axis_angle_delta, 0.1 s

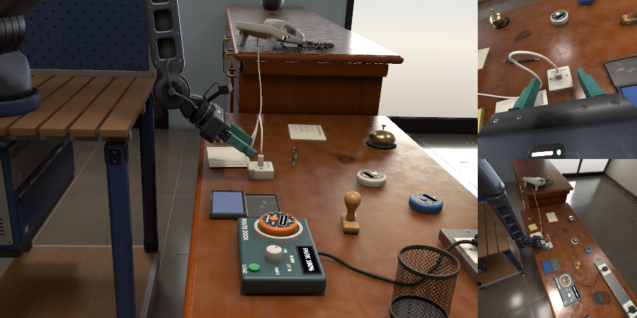R 343 571 814, 1 81 -59, 100 0 0, 74. Camera 1463 494 1209, -93 4 -36, 4 100 3

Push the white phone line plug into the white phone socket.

position: 0.0 -1.7 4.7; rotation: -1.00 -0.02 0.00 7.0
